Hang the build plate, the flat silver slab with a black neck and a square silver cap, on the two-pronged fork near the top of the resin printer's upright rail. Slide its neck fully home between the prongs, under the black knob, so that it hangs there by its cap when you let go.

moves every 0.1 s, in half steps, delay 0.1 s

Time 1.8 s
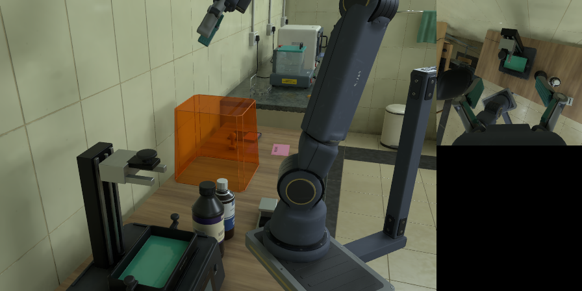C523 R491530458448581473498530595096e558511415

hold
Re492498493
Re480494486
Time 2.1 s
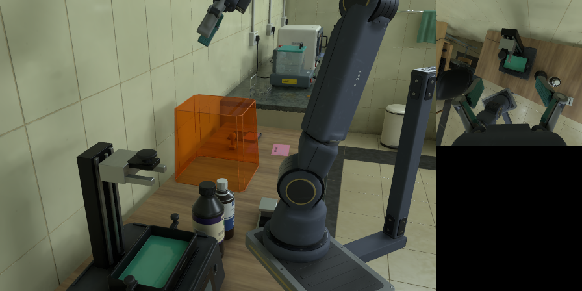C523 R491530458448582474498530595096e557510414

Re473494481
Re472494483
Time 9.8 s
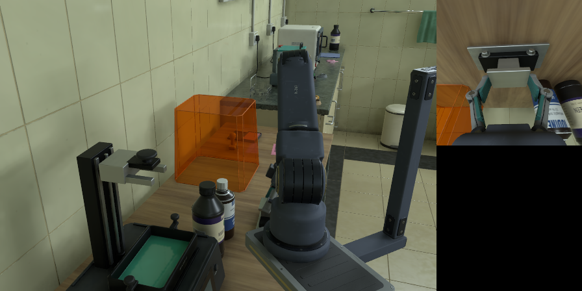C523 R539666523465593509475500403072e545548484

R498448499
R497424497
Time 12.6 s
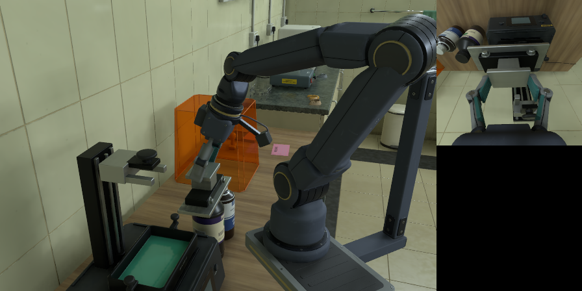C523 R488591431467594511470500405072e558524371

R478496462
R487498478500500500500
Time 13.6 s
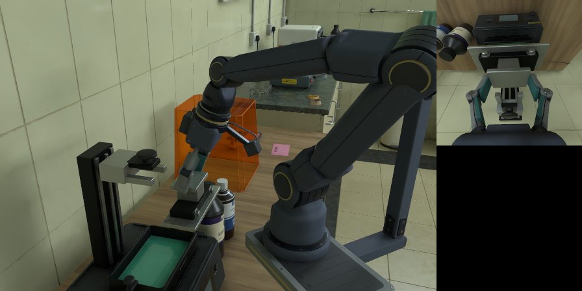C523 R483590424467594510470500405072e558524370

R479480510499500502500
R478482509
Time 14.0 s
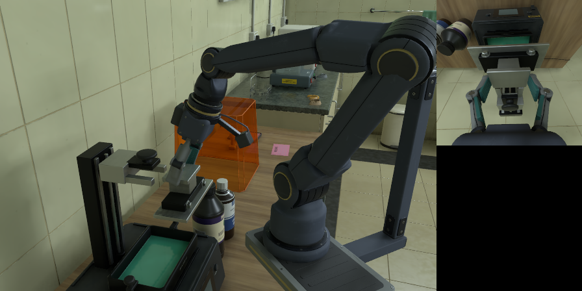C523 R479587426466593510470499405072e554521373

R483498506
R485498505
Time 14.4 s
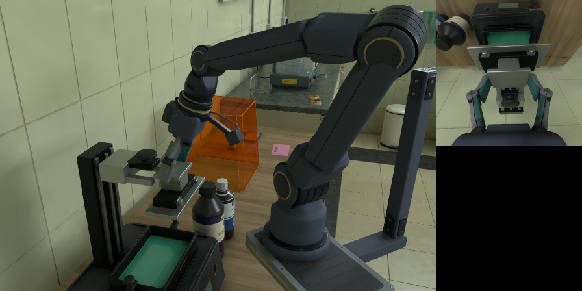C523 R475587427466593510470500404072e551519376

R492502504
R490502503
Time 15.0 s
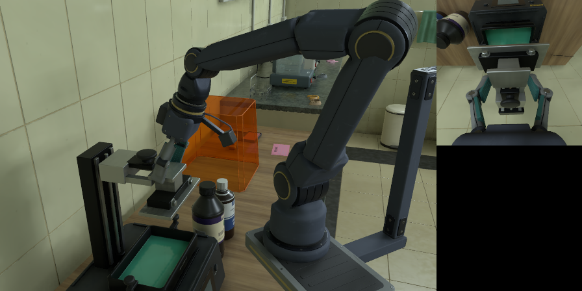C523 R473588428466593510469500405072e550518377

R490496503
R479492505
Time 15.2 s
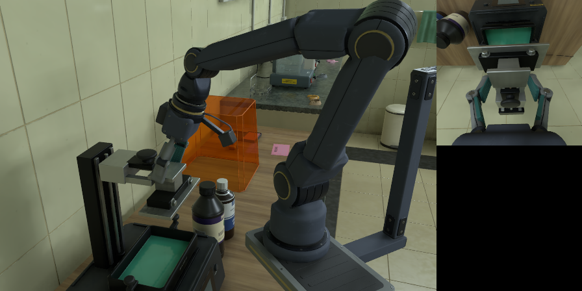C523 R472587428466593510470500405072e549517378

R471492509
R468494512
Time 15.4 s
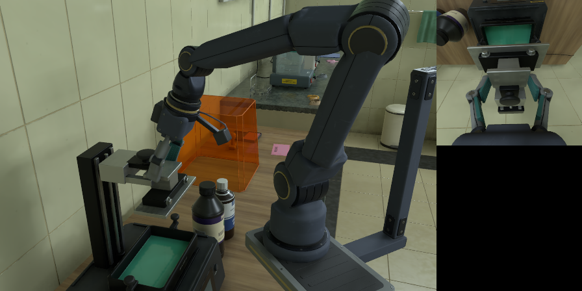C523 R469587429466594510469500405072e547516380

R468496512
R471494511
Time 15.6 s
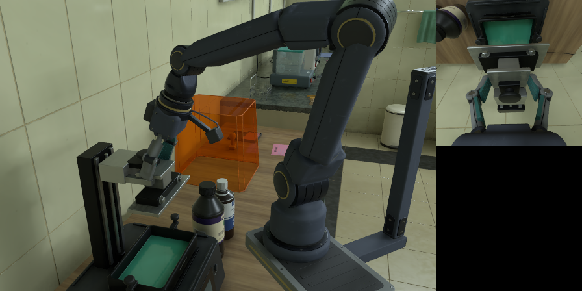C523 R465587430466594510469500405072e544514384

R476492506
R481492506
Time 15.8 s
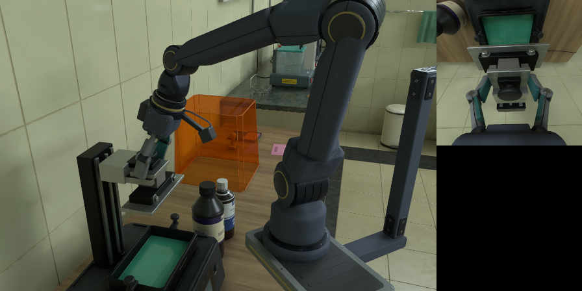C523 R463587431466594510469500405072e542513386

R488492504
R493492502
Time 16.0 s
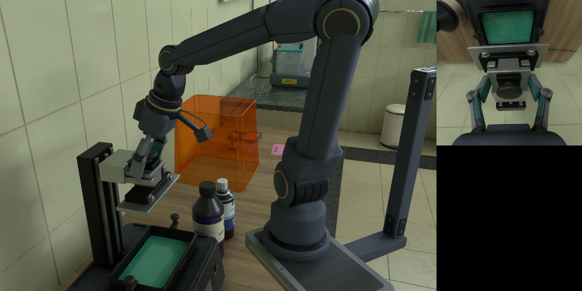C523 R461587431466594510470500405072e541512387

R496502501
R497510501e490498503
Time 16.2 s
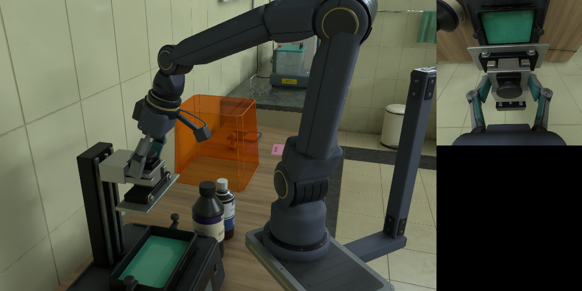C523 R461587431466594510470500405072e541512387

Re494500500
R499504502
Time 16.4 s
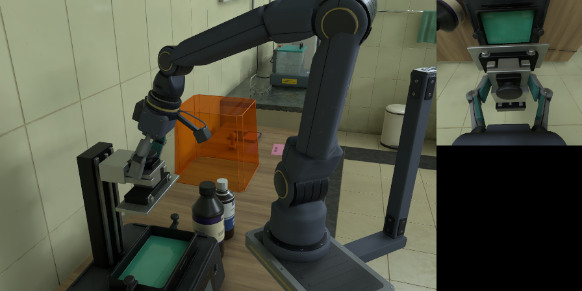C523 R461587431466594510470500405072e540512387

R503500499
R507498498
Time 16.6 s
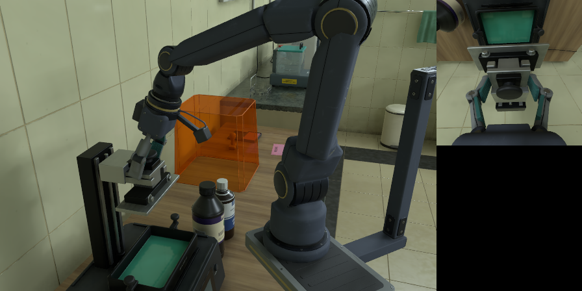C523 R461587431466593510470499405072e541513387

R507496498
hold
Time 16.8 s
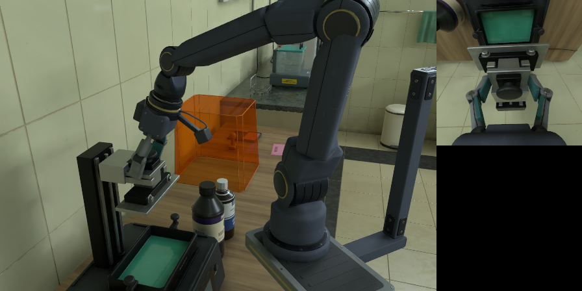C523 R462587431465593511470499405072e541513386

hold
R504502499499500497524
hold
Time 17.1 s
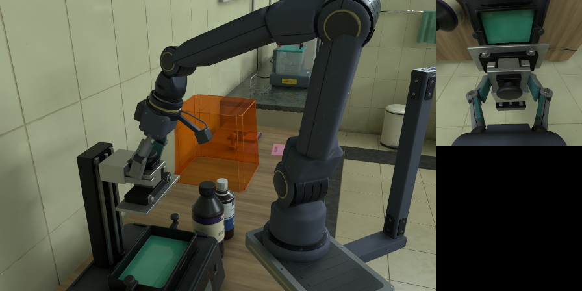C523 R462587431465593511470499405072e541513386

hold
hold
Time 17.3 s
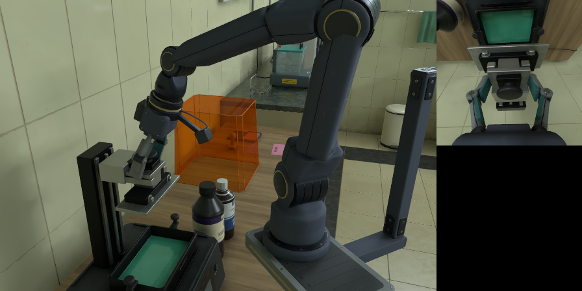C523 R462587431465593510470499405072e541513386

hold
hold
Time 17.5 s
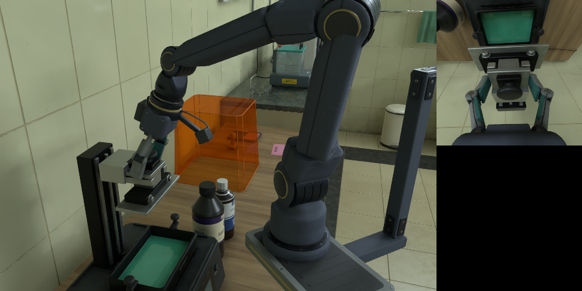C523 R462587431465593510470499405079e541513386

hold
hold
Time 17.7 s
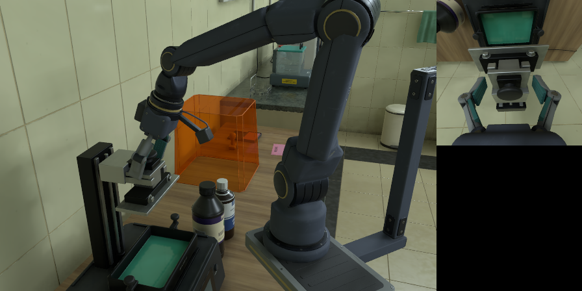C523 R462587431466593510470499405094e541513386

hold
hold
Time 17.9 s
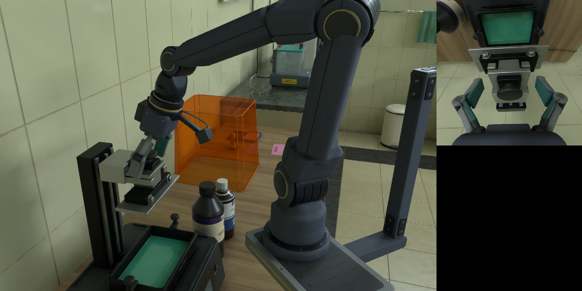C523 R462587431466593510470499405096e541513386

R503496499
R508490496
R517478494
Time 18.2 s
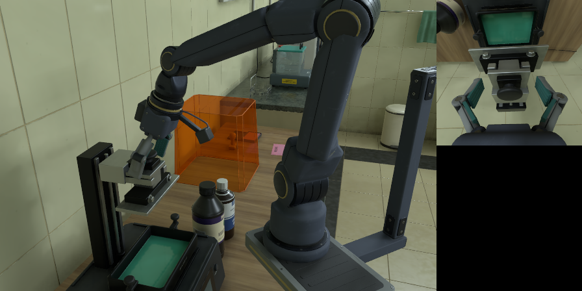C523 R463587431466593510470499405096e542513385

R527464491
R534454489
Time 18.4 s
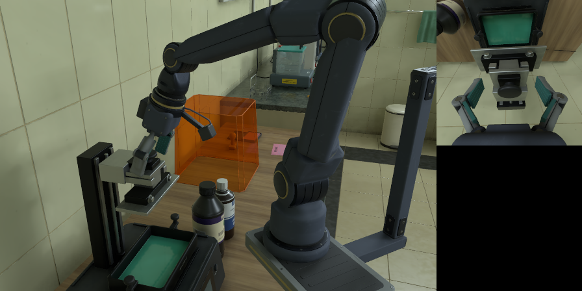C523 R465584430466593510469499405096e545515381

R538450488
R534456489
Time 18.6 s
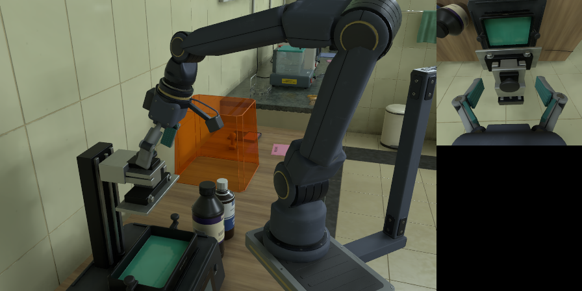C523 R469578429466593510470499405096e549517377

R524470492
R514482497
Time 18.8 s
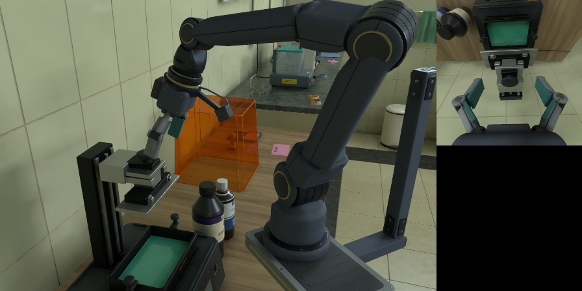C523 R472574428466593510470499405096e551519375

hold
hold
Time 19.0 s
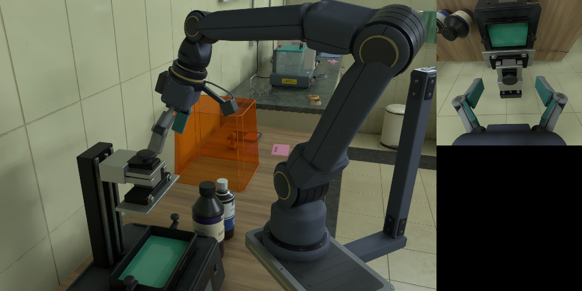C523 R474572428466593510470499405096e551519375

hold
hold
